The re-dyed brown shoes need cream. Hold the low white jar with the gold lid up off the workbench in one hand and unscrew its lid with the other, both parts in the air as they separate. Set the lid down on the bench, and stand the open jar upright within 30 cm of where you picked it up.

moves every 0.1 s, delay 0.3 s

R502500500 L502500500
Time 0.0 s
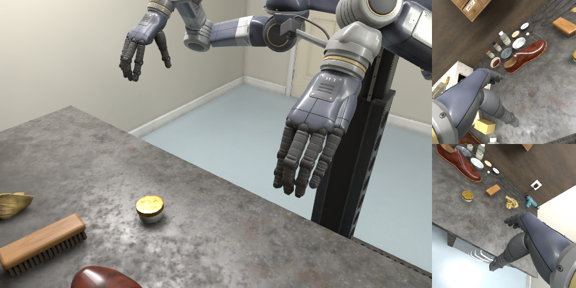C532 R459574461500600500438500422096t515488623i521606624m504606625r487607622l472604602e488572540 L533574356500600500562500578096t515512623i521394624m504394625r487393622l472396602e622555362

hold
Ri501500500r500489501l500498501
Ri502500500m501500500r500458494l502476507
Rm502500500r502437467l506446496
Rm502500500r503451448l507440468
Ri501500500l505464455
Rl501491466
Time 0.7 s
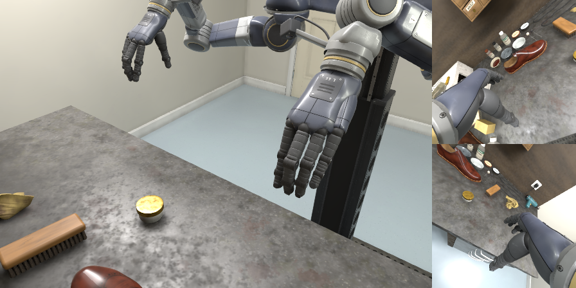C532 R459574461500600500438500422096t515488623i523605624m505606625r487574619l473587608e488572540 L533574355501600500562500578096t515512623i521394624m504394625r487393622l472396602e622555362

Rl500501485
Rr500501495
Rl500500497 Lm500502500
Li498500500m500519499r500511501l500502501
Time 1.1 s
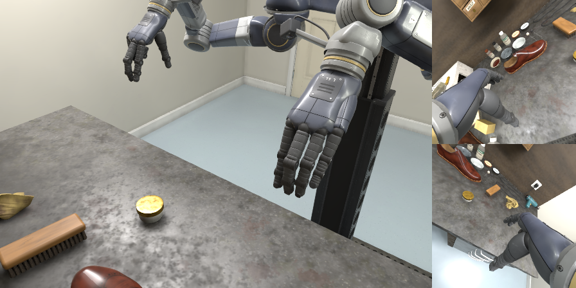C532 R459574461500600500438500422096t515488623i524605624m506606625r490539571l479538563e488572540 L533574355500600500562500578096t515512623i521394624m504394625r487393622l472396602e622555362

Li496500500m500544485r500542494l502524507
Li495500500m501554462r502563467l506554496
Lm502539457r503549448l507560468
Li498500500m502516471l505536455
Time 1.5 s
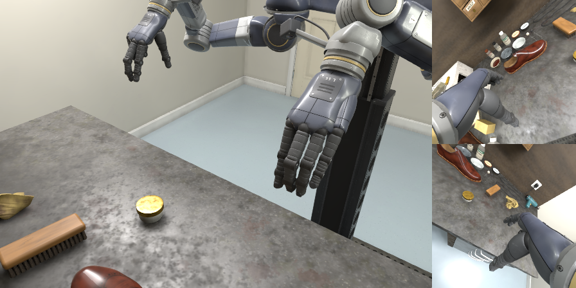C532 R459574461500600500438500422096t515488623i524605624m506606625r490540566l478539560e488572540 L533574355501600500562500578096t515512623i520394624m504408625r487402622l472398604e622555362

Lm501503489l501509466
Lm500501494l500499485
Rt500501500i500499500m500499500 Lt500499500i500501500m500500495r500499495l500499494
R503501494t500509501i500492501m500491500 L500502503500499502500t500491501i500509501
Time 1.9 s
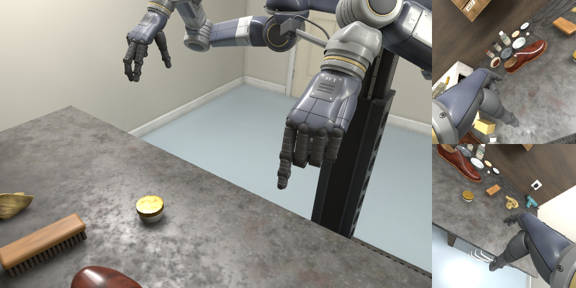C532 R459574461500600500438500422096t515488623i524605624m506606625r490540566l478539559e488572540 L533574355500600500562500578071t515512623i516395624m506456580r490461572l479463569e622555362

R504502483500501500500t500512501i500492501m500488500 L498505508501498504500i500509501
R504505469500503500500t500507501i500493501m500490500 L497508512501496507500t500492501i500508501
R505509455500504501500t500504500i500495500 L495510514501494510500i500503500
R507513446500505501500t500506501i500497500m500498500 L495512516502492513500t500486501i500514501m500500499r500500499l500500499
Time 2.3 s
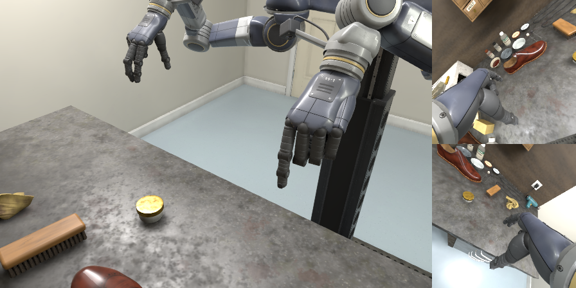C532 R460575459500600500438500422092t515493624i524600625m506600625r490540566l478539559e488572539 L533574357499600500561501579063t515506624i515401625m506456574r490460566l479461560e622556362

R507515441500506500500t501523500i499489500m500490499r500501498l501501498e486494459 L494513518503490516500t500497500i500502500m500501500r499500500l501500500
R507518440500507500500t500507501i500497501m500496500r500500499l501500500e488494455 L494514518502489517500t500488500i500512500m500500499r500500499l500500499
R508520440499508501500t500494499i500502500m500502500r500500501e492498452 L494514519502489518500t500504499i500495499m500500501r500500501l500500501e497523502
R507523441499508501500l500500501e496502451 L494513520503488519500e495521503
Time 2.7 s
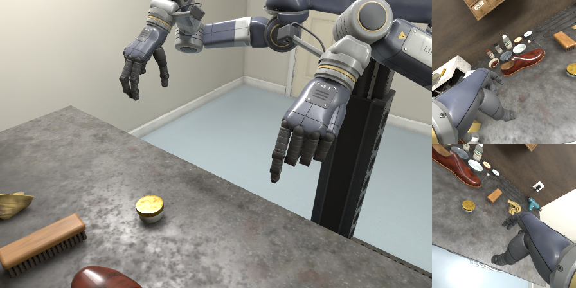C532 R461580438500600500432500426075t515503625i524593626m506593625r490540566l478539559e481569526 L529579363481598502552508585046t515495625i515413626m506456574r490460566l479461559e623562362

R507526443500507501500t500492499e500503451 L494513519503488519500e493524505
R507532446500507500500e504508454 L494514519503489518500e488525507
R506537449499506500500e507512458 L493513520503490516500
R505541457499504501500e509517467 L493512518502492514500
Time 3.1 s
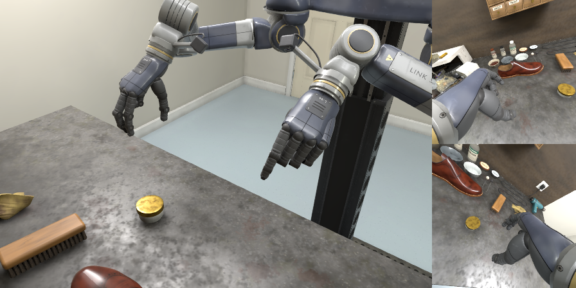C532 R463587414500600500425500433073t515504625i523592626m506592625r490540566l479539559e477567503 L525584370458591500535516592048t515496624i515410625m506457574r490460566l478461560e623572363

R504542469e509520477 L494511516501493512500
R503536482e506517489 L496510514501495508500
R502527493 L498507510501497505500
R501515498 L499504505r500500499
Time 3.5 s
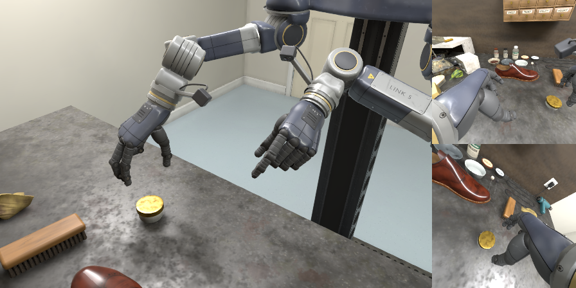C532 R465606390500600501420500440077t515501624i523593626m506592625r490540566l479539559e480571484 L520589379436576495515519597051t515498624i515408625m506457575r490460567l478461560e620582366

R502506500 L501502502500499501500
hold
L502500500
hold
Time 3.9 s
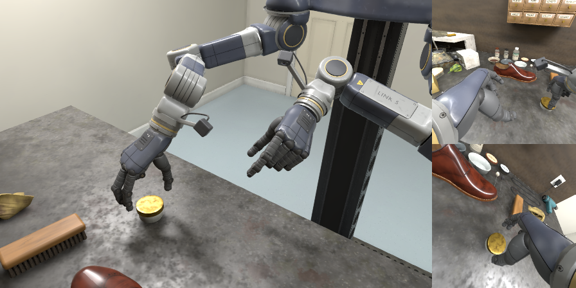C532 R465616387500600500420500440077t515501624i523593626m506592625r490540566l479539559e482576480 L518592383431572493509519598051t515498624i515408625m506457575r490460566l478461560e617586368

hold
hold
L503500500
R503499500
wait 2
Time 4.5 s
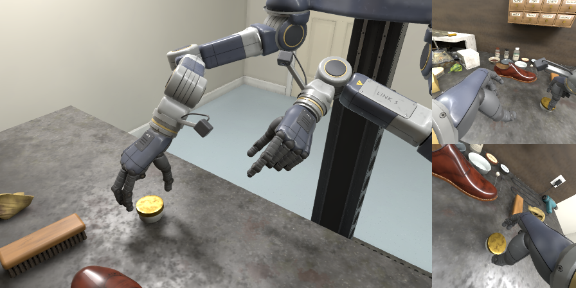C532 R465616387500600500420500440077t515501624i523593626m506592625r490540566l479539559e482577480 L519592383431572492509519598051t515498624i515408625m506457575r490460566l478461560e616587368

R501500501
R501501501t500505500i500497500m500495500
R501507500
R501513500t500505500i500496500m500495500
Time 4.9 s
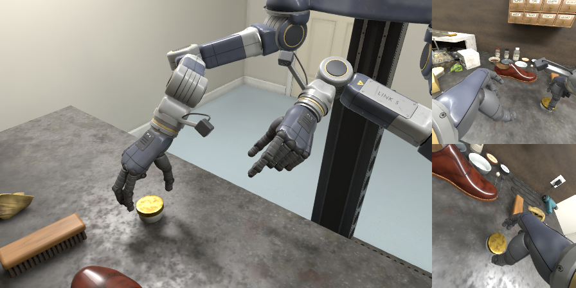C532 R466616387500600500420500440077t515501624i523593626m506592625r490540566l479539559e482577480 L519592383431572492509519598051t515498624i515408625m506457575r490460566l478461560e617587368

R502515501t500505500i500496500m500495500
R502514501t500505500m500495500
R501509500500500500500t500505500i500496500m500495500
R501505500t500504500i500496500m500495500
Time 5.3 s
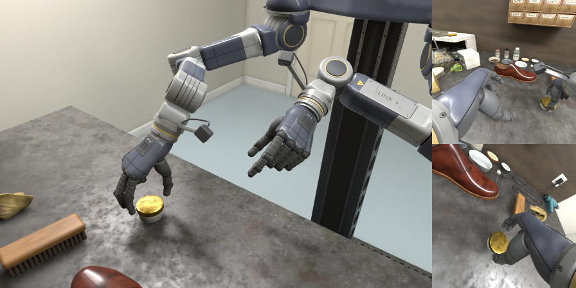C532 R465619387500600500420500440067t515506624i523589626m506587625r490540566l479539559e482578480 L519592383431572492509519598051t515498624i515408625m506457575r490460566l478461560e616587368

R502502500t500504500i500496500m500495500
Rt500499500i500496500m501500500
Ri500496500m500501500
Ri500496500
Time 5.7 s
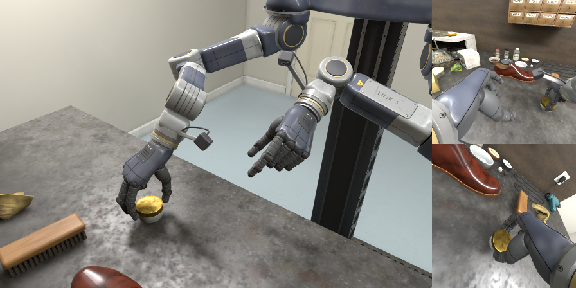C532 R465623387500600500420500440057t515511624i523584626m506581625r490540566l479539559e483581481 L519592383431572492509519598051t515498624i515408625m506457575r490460566l478461560e616587368

Ri500495500
Ri500495500
Rt500512499i500495499m500495499r500500499
Rt502533494i499487497m500485496r500500497l500500498
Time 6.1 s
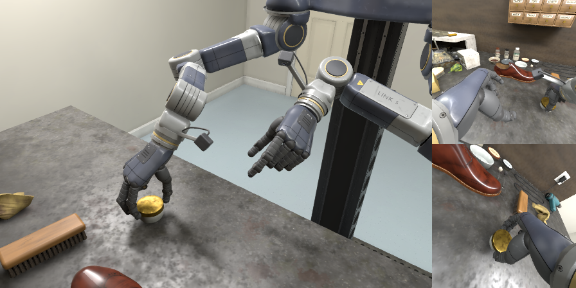C532 R465623387500600500420500440056t515510624i523579626m506582625r490540566l479539559e483581481 L519592383431572492509519598051t515498624i515408625m506457575r490460566l478461560e616587368

Rt504549484i498477494m500477493
Rt505550482i498474493m499476492r500500497l501500497
Rt505551480i497471492m499473491r500500497
Rt506550481r500500497l501501498
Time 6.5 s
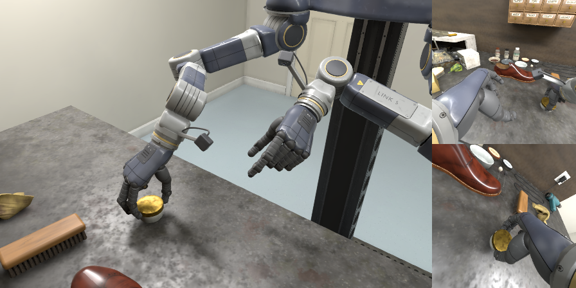C532 R465623387500600500420500440050t515513624i524578625m506580625r490540564l479539558e483581481 L519592383431572492509519598051t515498624i515408625m506457575r490460566l478461560e616587368

Rr500500497l500500498
R502497500r500500497l500500498 L502501501t500498500i500502500
R503489501 L502506509501497504500
R505479502500501500500t505551480r500501497l500501498e497489500 L502511518502494510500
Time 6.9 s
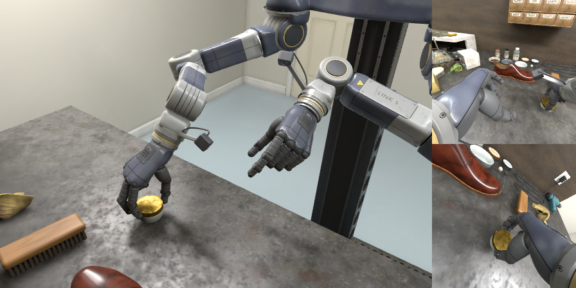C532 R465623387500600500420500440049t515514624i524577625m505579625r490540561l479540555e483581481 L519592383431572492509519598051t515498624i515408625m506457575r490460566l478461560e617587368

R512469506500506500500e496483499 L502515526502490517500
R521462510500510500500e497482496 L501518531503486522500
R535464515500514500500m500474492r499501499l500501499e499485493 L498520534504484526500e474545540
R544471519500517500500e502489489 L493521534504483528500e477553554
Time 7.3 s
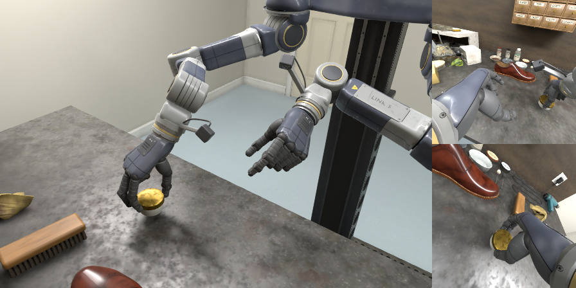C532 R466617388500600500419500442049t516514624i524577625m505579625r491541558l479540553e482578481 L519595388424564489500517598049t515497624i515410625m506457575r490460566l478461560e615590370

R545481520501516500500e503494488 L485521529503485525500e478543556
R541488518501513500500m500474491r500502499l500501499e504496489 L478518522502488520500e478527549
R530495513501508500500e501493494 L478512510501493511500e482514533
R520498508501504500500e499489500 L483505500e489506518
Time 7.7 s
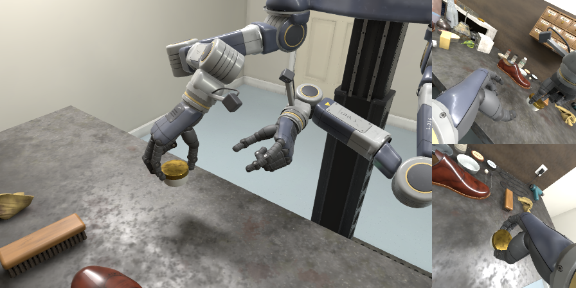C532 R482603394500600499408500461049t516514624i524577625m505579625r490542557l478541552e482572477 L515603402410533472472506596048t515497624i515410625m506457575r490460566l478461560e606609387

R511499504e498493502 L492501497e494501508
R505500501500501500500e498497504
Re498502505
hold
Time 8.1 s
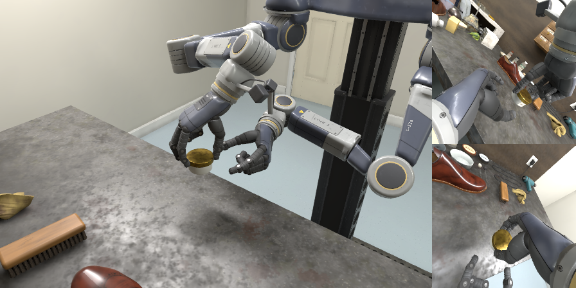C532 R493600400499600500404499471049t516514624i524577625m506579625r490543556l478542551e483568473 L506607405409521464463500593048t515497624i515410625m506457575r490460566l478461560e600617402

hold
L490496497t500494500i500506500e491498505
L480494493i500507500e486497510
L477498492t500494500i500507500e485496511
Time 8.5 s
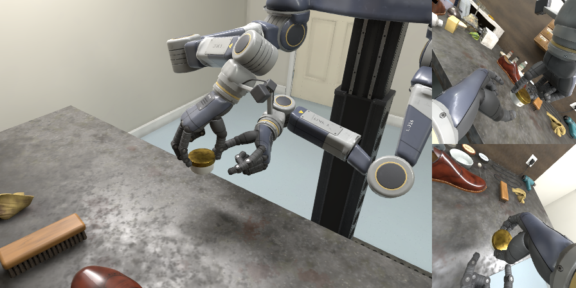C532 R493601400500600500404500472049t516514624i524577625m506579625r490543556l478542551e483567473 L506607405409521464463500593048t515497624i515410625m506457575r490460566l478461560e600618402

L479501492t500495500i500506500e487497510
L485502493t500495500i500506500
L491502495i500505500
L496501498t500496500i500500501
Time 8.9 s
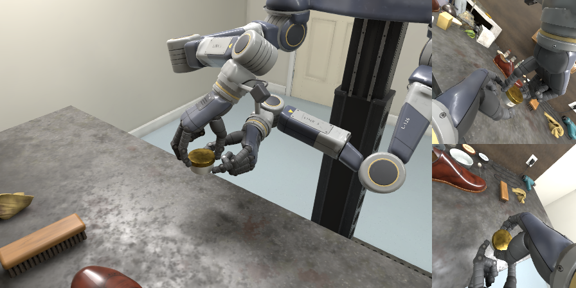C532 R493601400500600500404500472049t516514624i524577625m506579625r490543556l478542551e483567473 L497605403409521464463500593038t515490624i515418625m506457575r490460566l478461560e596617406

Lt500497500
Lt500496500i500499500m500500501
Lt500494500i500508499l500500499
Lt501477496i502525495m500500498r500499498l501500498
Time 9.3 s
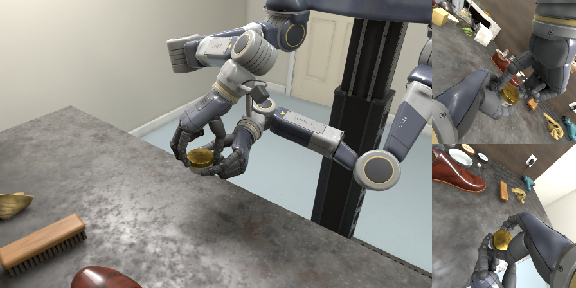C532 R493601400499600500404499472049t515514624i524577625m506579625r490543556l478542551e483567473 L493606401409521464463500593032t515485624i515420626m506457574r490460566l478461560e594616407

Lt503462488i504539487m500500497r500500497l501500497
Lt504457484i506542484m500500497r500500497
Lt504455483i508544483m500500497r500500497l501500497
R503499500 Lm500500497r500500497
Lm500500497r500500497l500500498
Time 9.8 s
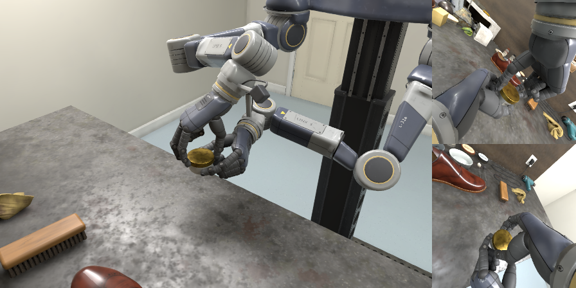C532 R493601400499600500404499472049t515514624i524577625m506579625r490543556l478542551e483567473 L493606401409521464463500593028t515483624i513423625m506456571r490460564l479461558e594616407

Li507545482m500500497r500500497l500500498
hold
Lt504458484i507546482m500500497r500499498l500499498
hold
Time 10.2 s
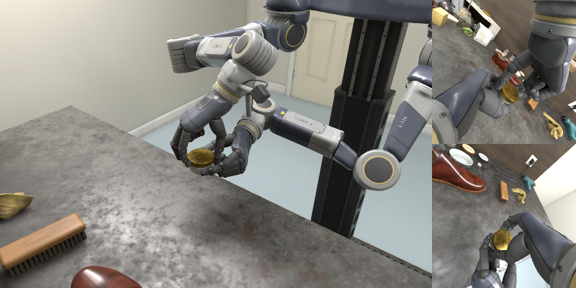C532 R493601400499600500404499472049t515514624i524577625m506579625r490543556l478542551e483567473 L493606401409521464463500593027t515481624i515422625m506456568r490460560l479461555e594616407

R503499500500499499500
R503499500500496499500e495492510 L502501499500503500500m500499499r499499498l500499499
R503499500500492500500e494487513 L502501499500506500500
R503499501500489500500 L502501499500507500500
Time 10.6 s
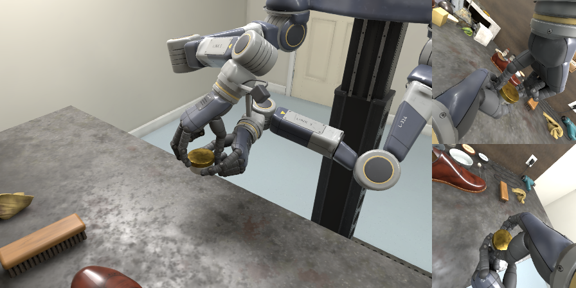C532 R493601399499600500404499472049t515514624i524577625m506579625r490543556l478542551e483567473 L493606401409521464463500593027t515481624i514422625m506456564r490459558l479460552e594616407

R503499500500487500500 L502501500500508500500r500498499l500499499
R503499500500486500500e494501517 L501501500500509500500
R503499500500485500500t496550480 L501501500500510500500
R504499500500484499500 L501501500500511500500
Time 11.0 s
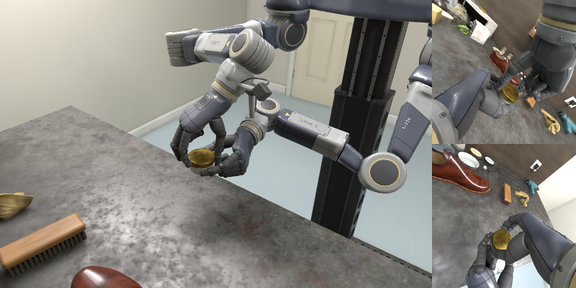C532 R493601400500600500407500462049t520514624i523578625m505578625r490543556l478542551e481564476 L493606401407521470469500595027t516481624i514422625m506455563r490458556l478459551e597617405

R503498499500484500500t492551480m501477492 L502500500500511501500t500458483
R503499499500485500500 L503500501500510501500
R502499500499486500500t488551480m502478492 L502500501500510500500
R501499500499491500500 L502500501
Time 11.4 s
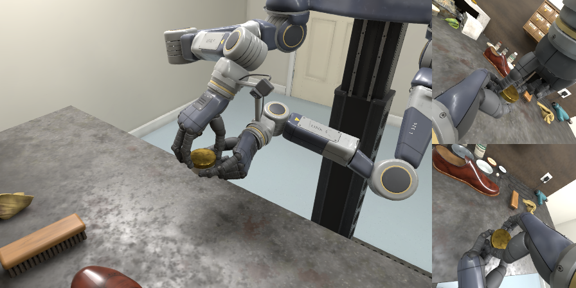C532 R493601400500600500415500447048t525514624i522578625m504577625r490543556l478542551e480564481 L493606400404521479479500598026t517480624i514423624m506455563r490457556l478458551e603619403

Rt486551479e499508508
R501499500500497500500 Lt498457483i507543484
Rt485551479m503477492
hold
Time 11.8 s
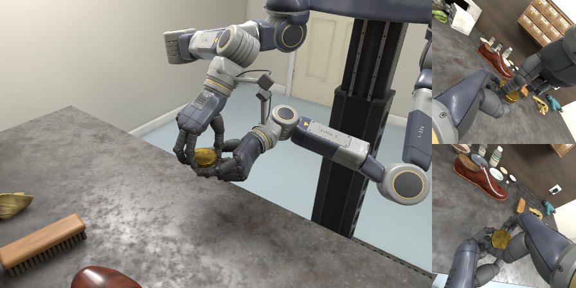C532 R494600400500600500426500432047t527514624i523576625m503576625r490543556l478542551e479566485 L493606400403521490490500600026t518481624i514424624m506455561r490457556l478458551e607621401

R501500500500497500500t486552479i498474493 L503500502500504501500
R501499500500491500500 L503500501500507501500
R500499500500485500500 L503499500500511500500
R499499500500480500500t494552479i498476493 L504500498500514500500
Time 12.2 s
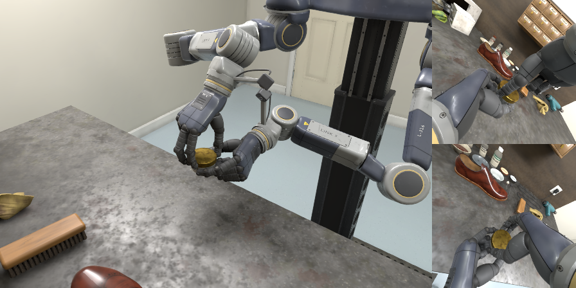C532 R494600400500600500427500432048t523513624i523576625m504577625r490543556l478542551e479567485 L493606400403521490490500600026t518481625i516424624m506455562r490457556l478458551e607620401

R498499500500476501500t504551481i497478494m500474490 L505500497500516501500e520501487
R498499501500473501500e498507523 L505500497500517501500e520498485
R497498501500472501500t509551482 L505500497499518501500e519494483
R497498501500472501500 L505500498499518500500
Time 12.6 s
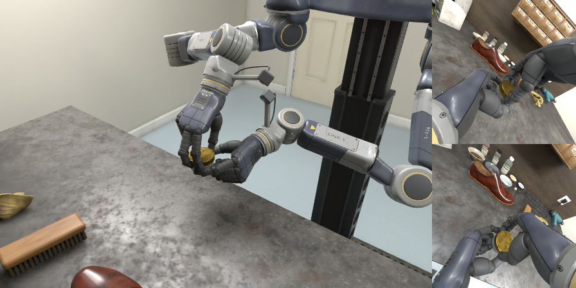C532 R495600399501600500441500419048t504514623i525573625m507579626r490543556l478542551e478569489 L493606401402521504504500600027t516481625i516424625m506454562r490457556l478458551e613621399

R497498500500473500500t512551482 L505500498499518500500t497457482
R497498500500473500500t512551481 L504500498499518501500
R497499500500473501500e501506503 L504501498499519501500
R497498500500473501500t510552480i495478493 L504501498499519500500
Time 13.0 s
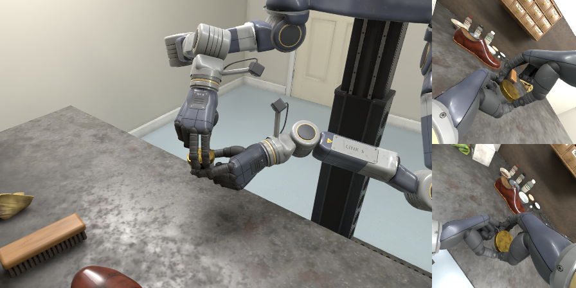C532 R495600400500600500474500403047t504514623i526573625m509579626r490543556l478542551e478572496 L493606401406521525526500597027t518480625i516423625m506454562r490457556l478458551e621619392

R498498500500472501500 L504500498499518500500
R498498500501472501500 L503501499499517500500
R498498500501473501500t506552480i494476493 L503501499499517500500
R498497500500473500500e501496485 L503500498499518500500
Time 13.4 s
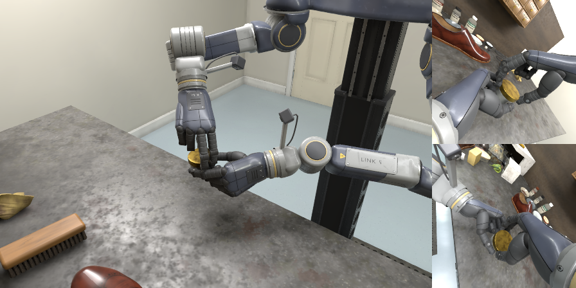C532 R495600400501600499520499402049t511513624i527574625m508579625r490543556l478542551e479575496 L493606401417520553554500584026t518480625i517423625m506454562r490457556l478458551e626607379

R498497500500473500500 L502500498499518500500
R498497500500473501500 L502500499499518500500
R498498500500472501500 L502500499499518500500
R498498500501472501500t505552480i495474492m498474490 L502501499499518500500
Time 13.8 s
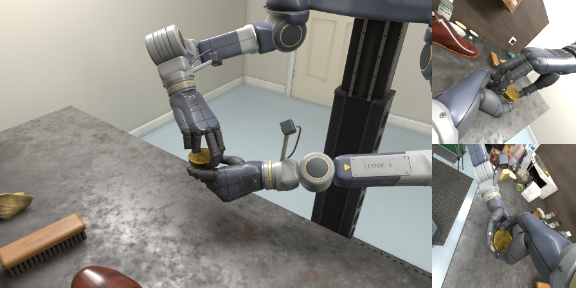C532 R495600400501600500554500416049t514513624i526575625m508579625r490543556l478542551e479575490 L493606400431520570571500570026t518480624i517423625m506454562r490457556l478458551e623587367

R499499500501473501500e506488476 L501499500499517501500
R499499501500476501500 L502499500499516501500
R500499501500481501500 L502500501499513500500
R500499501501489501500 L502500502499508500500
